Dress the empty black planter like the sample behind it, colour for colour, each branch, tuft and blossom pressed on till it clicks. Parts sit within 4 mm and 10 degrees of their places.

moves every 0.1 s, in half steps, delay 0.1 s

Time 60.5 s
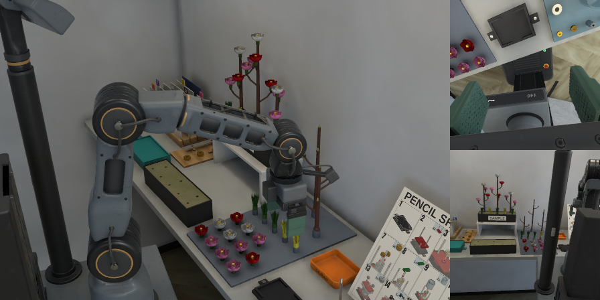C529 R525695509499600500532500405094e444621498

hold
B500500503
B500500511
B501500523
B502500536
R500500502 B502500547
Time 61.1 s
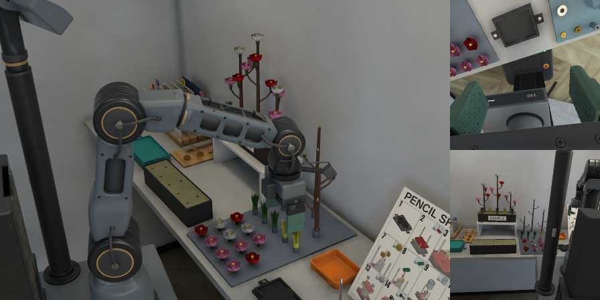C529 R524695515499600500537500407094e444621500

B502500556
B502500564
R500500502 B503500570
B503500576
B503500580
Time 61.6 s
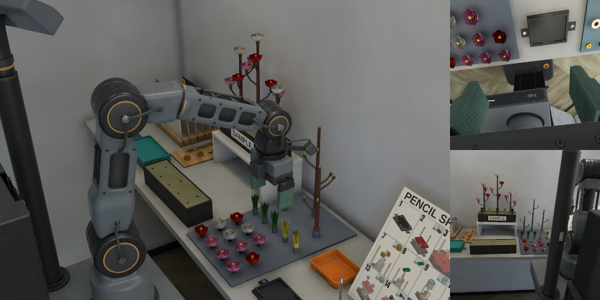C529 R516695540499600500557500418094e442621506

B503500583
B503500584
B503500582
B503500579
B503500574
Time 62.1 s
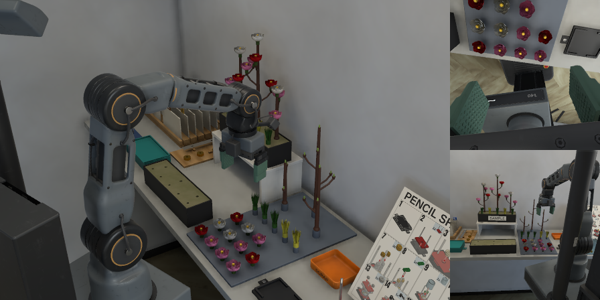C529 R500695567499600500579500438094e439621513

B503500569
B502500561
B502500551
B501500540
R502500498 B501500530
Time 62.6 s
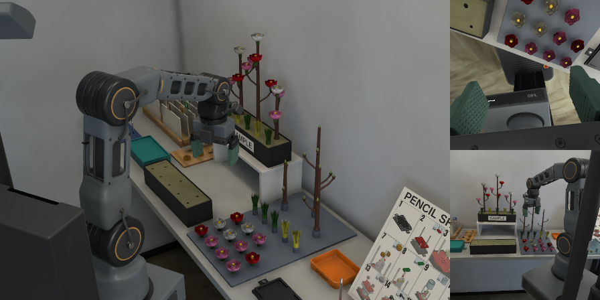C529 R484695582500600500589500455094e435621517

B501500519
hold
R502500500
hold
hold
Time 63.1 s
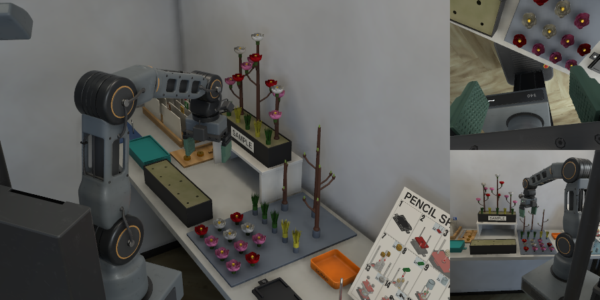C529 R481695585499600500591500459094e434621518

hold
R516514511500504500460
R533528520500510500460
R551550532500520500460
R558564535500528500500
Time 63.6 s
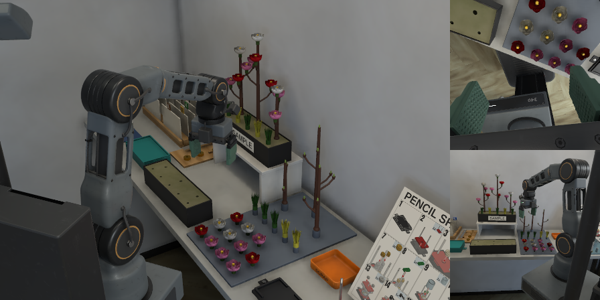C529 R487700589499600499588500452085e439622524

R562572538500534500460
R560572538500536498460
R556570539500536498500
R555570541502538498500
R555574541502538498500
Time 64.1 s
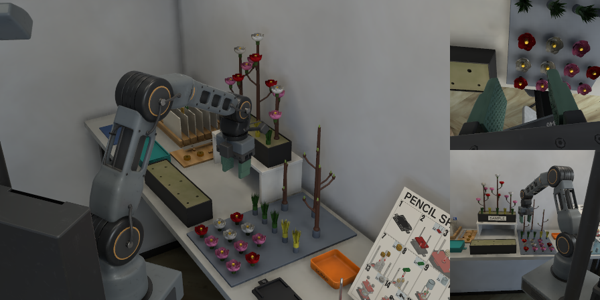C529 R502719598499600499569500427040e454631540

R553576541500536500500
R544572535500528500500
R534564527500522498500
R519550516502514498500
R511536508502508498500
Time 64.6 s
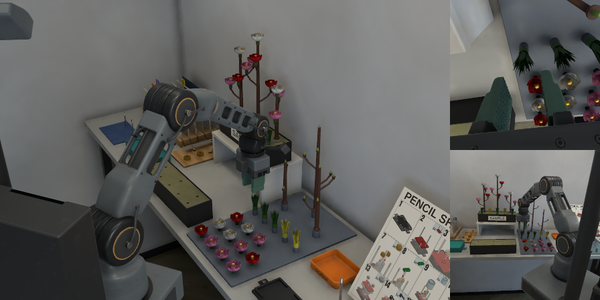C529 R512736606499600499550500413036e464643551

R506518503
R502506500500502500500
hold
hold
R498514500
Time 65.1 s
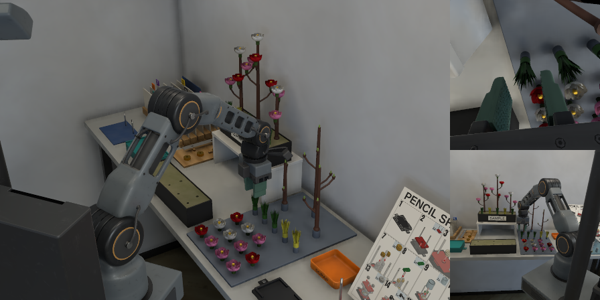C529 R513739607500600500548500412036e465644552

R498532500
R500544500
R500546500
R500538500
R500528500
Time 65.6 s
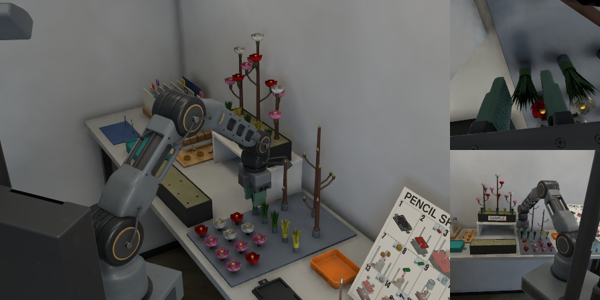C529 R512748606499600500548500412036e467648554

hold
R500504500
hold
hold
R500500500500500500464
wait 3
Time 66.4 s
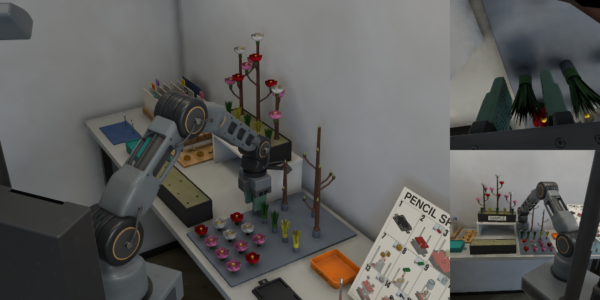C529 R512750606500600500548500412029e468649555

hold
hold
R500490500
R500474500
R493460503
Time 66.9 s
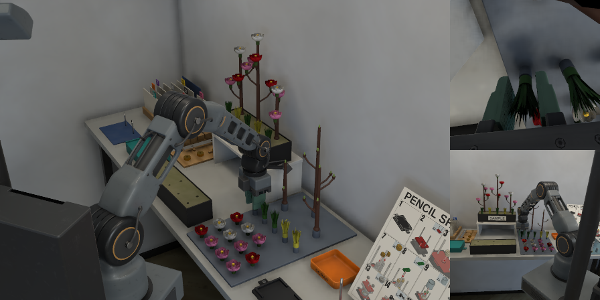C529 R512748606500600500548500412026e467648554

R484454509
R463452522
R438454535
R418460548500498500500
R408468556
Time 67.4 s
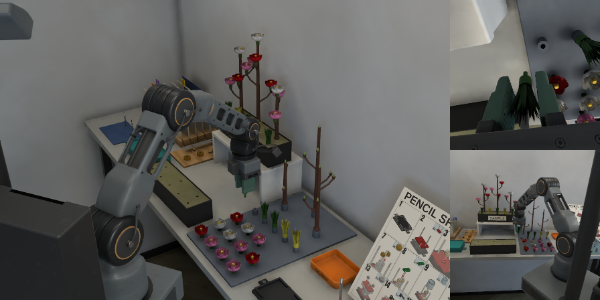C529 R501736613500600500549500413026e459642553

R405474560
R406480558
R403484559500498500500
R403486559
R401488559500498502500
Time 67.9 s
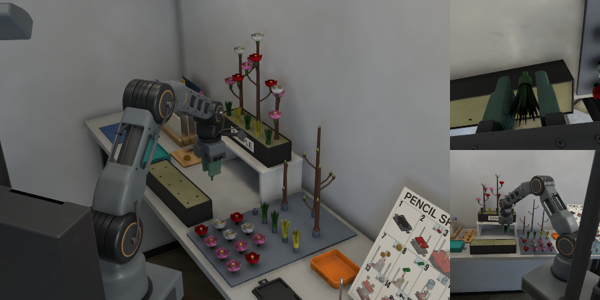C529 R476731629501600499550499413026e448641559

R403490559
R403492559500498500500
R401494559
R401498559
R404500557502498502500
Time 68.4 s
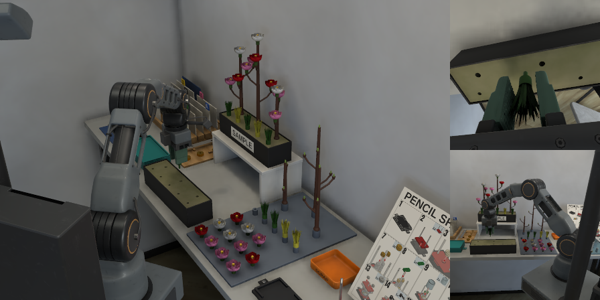C529 R450729644501600499551499414026e437647567

R411506553
R425514543
R445520532500500500500
R467524522
R485520514
